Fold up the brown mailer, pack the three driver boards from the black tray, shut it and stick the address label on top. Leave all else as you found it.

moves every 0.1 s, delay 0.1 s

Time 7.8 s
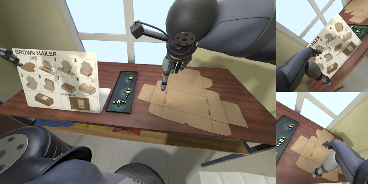C546 R530555323500600500540500592096t515488623i521606624m504606625r487607622l472604602e597518275 L382545319500600500460500408096t515512623i521394624m504394625r487393622l472396602e373545236 E523546

hold
R500498500 L500498500
R500493500e500493500 L500493500e500493500
R500486500e500485500 L500486500e500485500
R500479500e500480500 L500480499e500480500
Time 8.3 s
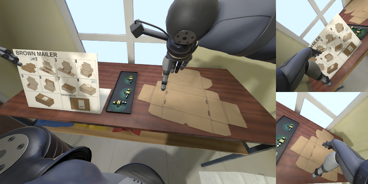C546 R530555323500600500540500592096t515488623i521606624m504606625r487607622l472604602e597518275 L382545319500600500460500408096t515512623i521394624m504394625r487393622l472396602e373545236 E523546

R501475499e500478499 L501475499e500478502
R501475500e500478499 L501475500e500478502
R500478500e500479500 L500478500e500479501
R500480500e500480500 L500480500e500480500
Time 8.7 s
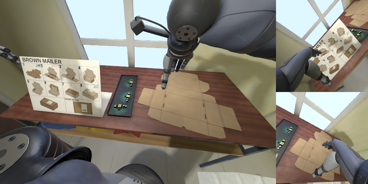C546 R531554323500600500540500592096t515488623i521606624m504606625r487607622l472604602e597517275 L382544319500600500460500408096t515512623i521394624m504394625r487393622l472396602e373544237 E523546

R500481500e500480500 L500480500e500480500
R500481500e500480500 L500480500e500480500
R500481499e500480500 L500481500e500480500
R500480499e500480500 L500480500e500480500
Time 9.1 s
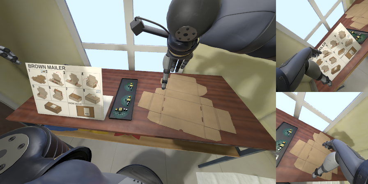C546 R530554323500600500540500592096t515488623i521606624m504606625r487607622l472604602e597517275 L382544319500600500460500408096t515512623i521394624m504394625r487393622l472396602e373544237 E523546

R500480500e500480500 L500480500e500480500
R500480500e500480500 L500480500e500480500
R500481500e500481500 L501481500e500481499
R500485500e501483501 L501485500e500483498
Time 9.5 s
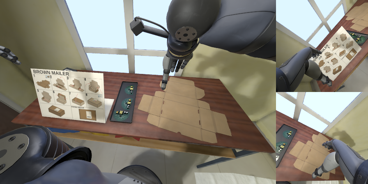C546 R530554323500600500540500592096t515488623i521606624m504606625r487607622l472604602e597517274 L382544319500600500460500408096t515512623i521394624m504394625r487393622l472396602e373544236 E523546

R501491500e501489501 L500491499e500488497
hold
R500500500 L500500500
hold
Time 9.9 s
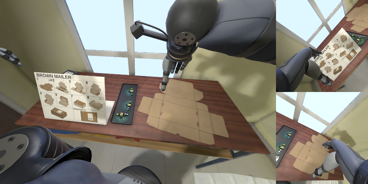C546 R530555323500600500540500592096t515488623i521606624m504606625r487607622l472604602e597518275 L382545319500600500460500408096t515512623i521394624m504394625r487393622l472396602e373545236 E523546

hold
hold
E492502
E468507
E435513
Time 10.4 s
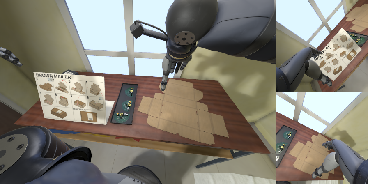C546 R529555323500600500538500593096t515488623i521606624m504606625r487607622l472604602e596518277 L380545317500600500462500407096t515512623i521394624m504394625r487393622l472396602e373544234 E522546

E405519
E388523
E388523
E407520
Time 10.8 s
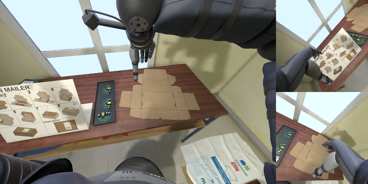C551 R490554327500600500499500600096t515488623i521606624m504606625r487607622l472604602e570516310 L356544264500600500501500400096t515512623i521394624m504394625r487393622l472396602e382543184 E499551

E440513
hold
hold
hold
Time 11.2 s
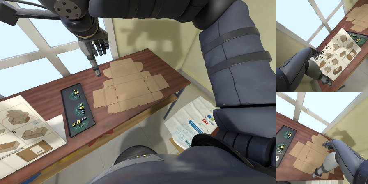C554 R465552321500600500473500596096t515488623i521606624m504606625r487607622l472604602e547515326 L352542225500600500527500404096t515512623i521394624m504394625r487393622l472396602e398542155 E484554

hold
hold
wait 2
R500496500e500496500 L500496500e500496500
R500490500e500490500 L500490500e500490500
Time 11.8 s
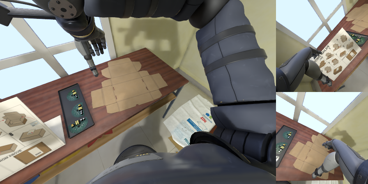C554 R465552321500600500472500596096t515488623i521606624m504606625r487607622l472604602e547515326 L352542224500600500528500404096t515512623i521394624m504394625r487393622l472396602e398542154 E484554

R501487500e500486500 L501487500e500487500
R501490500e500490500 L501490500e500490500
hold
R500500500
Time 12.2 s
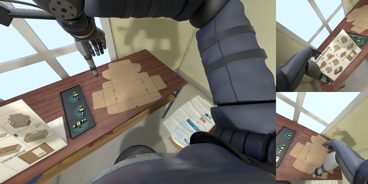C554 R465552321500600500472500596096t515488623i521606624m504606625r487607622l472604602e546515326 L352543224500600500528500404096t515512623i521394624m504394625r487393622l472396602e398542154 E484554

hold
hold
hold
B504500498
B515500492
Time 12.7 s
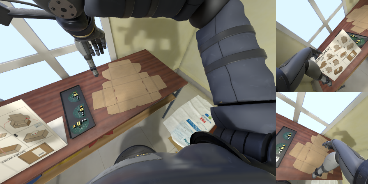C554 R465552321500600500472500596096t515488623i521606624m504606625r487607622l472604602e547515327 L352542224500600500528500404096t515512623i521394624m504394625r487393622l472396602e398542155 E484554

B530500483
B542499477
L499501509 B546499474
B542499477
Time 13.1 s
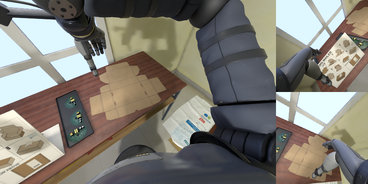C554 R465552321500600500472500596096t515488623i521606624m504606625r487607622l472604602e547515329 L352542224500600500528500404096t515512623i521394624m504394625r487393622l472396602e397542158 E484554

B530499484
L502498492 B513500494
B502500507
B499500520
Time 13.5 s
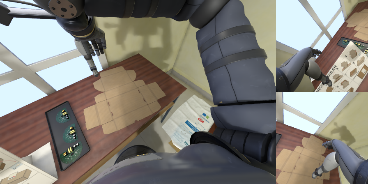C554 R465553321500600499472501596096t515488623i521606624m504606625r487607622l472604602e546515325 L352542224500600499528499404096t515512623i521394624m504394625r487393622l472396602e399541152 E484554

B499500532
R498502503 L499501502 B500500543
B500500552
B500500561
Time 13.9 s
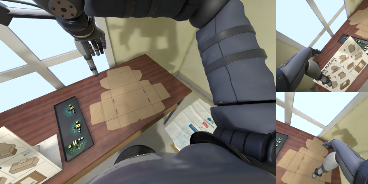C554 R465553321500600500472500596096t515488623i521606624m504606625r487607622l472604602e544515326 L352542224500600500528500404096t515512623i521394624m504394625r487393622l472396602e400542151 E484554

R500498497 L500500496 B500500568
B500500573
L500500499 B500500576
R500501501 B500500575
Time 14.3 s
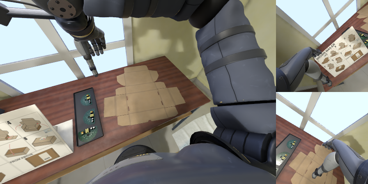C554 R464552321500600500472500596096t515488623i521606624m504606625r487607622l472604602e543515328 L352543224500600500528500404096t515512623i521394624m504394625r487393622l472396602e401542151 E484554

B500500573
L501499500 B500500568
B500500562
B500500554
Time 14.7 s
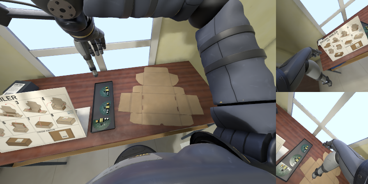C554 R464552321500600500472500596096t515488623i521606624m504606625r487607622l472604602e544515327 L352542224500600500528500404096t515512623i521394624m504394625r487393622l472396602e400542152 E484554

B500500544
L501500502 B500500532
R502500501 B500500519
B498500506
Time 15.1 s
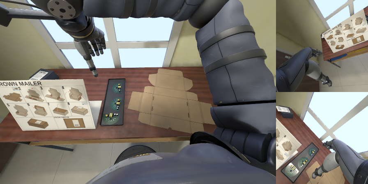C554 R464552321500600500472500596096t515488623i521606624m504606625r487607622l472604602e546515326 L352543224500600500528500404096t515512623i521394624m504394625r487393622l472396602e399542154 E484554

R502500501 L501499502 B489500494
L501499501 B474500484
B461501476
R503496493 L503498493 B454501472
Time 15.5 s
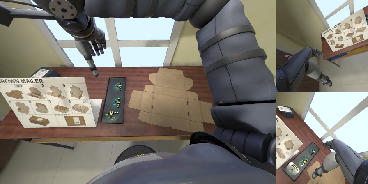C554 R465553321501600499472501596096t515488623i521606624m504606625r487607622l472604602e549515321 L352543224500600499528499404096t515512623i521394624m504394625r487393622l472396602e399541151 E484554

B455501474
B465501480
B481500488
L497502507
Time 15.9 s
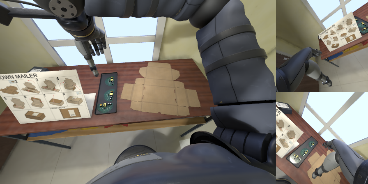C554 R465552321500600501472499596096t515488623i521606624m504606625r487607622l472604602e546515328 L352542224500600501528501404096t515512623i521394624m504394625r487393622l472396602e398542156 E484554

hold
hold
hold
hold
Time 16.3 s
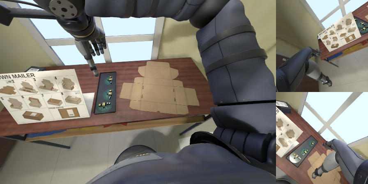C554 R465553321500600500472500596096t515488623i521606624m504606625r487607622l472604602e547515325 L352542224500600500528500404096t515512623i521394624m504394625r487393622l472396602e399542153 E484554

hold
hold
hold
R500500500
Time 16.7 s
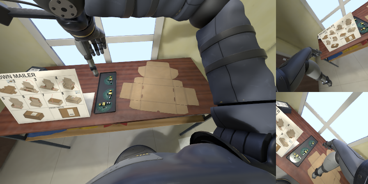C554 R465552321500600500472500596096t515488623i521606624m504606625r487607622l472604602e547515326 L352542224500600500528500404096t515512623i521394624m504394625r487393622l472396602e398542154 E484554

hold
Rt507504501i500503499m500501500
Rt537527501i501509496m500509499r500504499
Rt557557487i503525486m500522495r499513495l497504497
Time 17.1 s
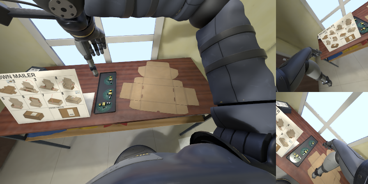C554 R465552321500600500472500596096t521491624i521608624m504607625r487607622l472604602e547515326 L352542224500600500528500404096t515512623i521394624m504394625r487393622l472396602e398542154 E484554

Rt548581466i505530479m500538483r497528485l494509493
Rt508585454i504527478m500534480r496530480l490516486
Rt485558465m501520484r496520485l491516485
Rt479528484i501505495m501508492r498509492l495507493
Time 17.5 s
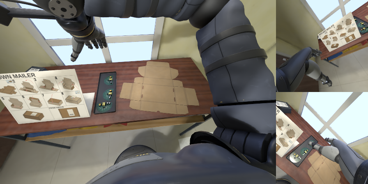C554 R465552321500600500472500596042t575586584i526638603m504648607r484638604l464615594e547515326 L352542224500600500528500404096t515512623i521394624m504394625r487393622l472396602e398542154 E484554

Rt488508497i501502498m500501499l498502497
Rt495497506i502493507m500475517r501488510l499498501
Rt491489513i502482514m500418518r503439521l502474514
Rt484483515i502476517m501395477r506402492l511434505
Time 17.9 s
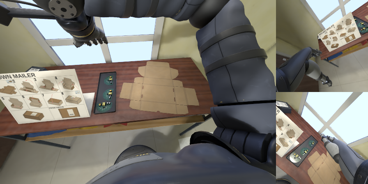C554 R465552321500600500472500596027t558600578i527639602m504645610r483640603l461617592e547515326 L352542224500600500528500404096t515512623i521394624m504394625r487393622l472396602e398542154 E484554

Rt478485510i502485509m501425440r506416449l516424470
Rt485488505i501489505m501473447r503461440l511453450
Rt492494502i500492504r501495466l507488464
Rt498497500m500500495
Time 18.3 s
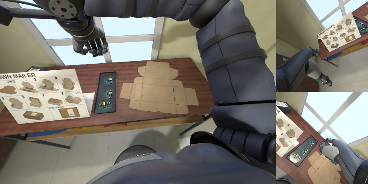C554 R465552321500600500472500596000t534581594i529614619m506540567r490537563l477536563e547515326 L352542224500600500528500404096t515512623i521394624m504394625r487393622l472396602e398542154 E484554

Rt499498501l501501495
Rt500498500r500500499
R500502498498500501500l500500498
R499505495495499502500l500500499
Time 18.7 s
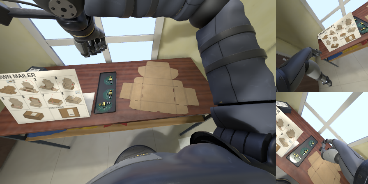C554 R465552321500600500472500596000t533578594i529610622m505540564r490538559l478537555e547516326 L352542224500600500528500404096t515512623i521394624m504394625r487393622l472396602e398542154 E484554

R498507492491498503500
R496509489488498504500
R495511485484498506500e506514506
R495511480481497507500e508515506
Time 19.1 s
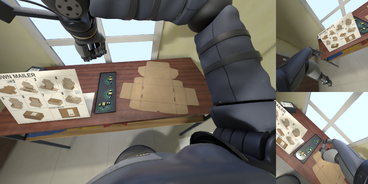C554 R463556316495599484470513594000t533578594i529610622m505540564r490537558l478537554e548521329 L352542224500600500528500404096t515512623i521394624m504394625r487393622l472396602e398542154 E484554

R495509477478497509500e510522508
R495507474474498510500e510525508
R495503472470499511500e512529508
R495497471467500512500e512532507
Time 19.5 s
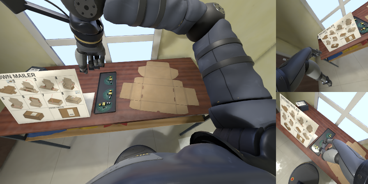C554 R460559304483585451463541583000t533578594i529610622m505540564r490537558l478537554e553531332 L352542224500600500528500404096t515512623i521394624m504394625r487393622l472396602e398542154 E484554

R496490471464501513500e514536506
R497482474461502514500e516538504
R499474480458504515500e519541503
R502466489456507515500e520542499
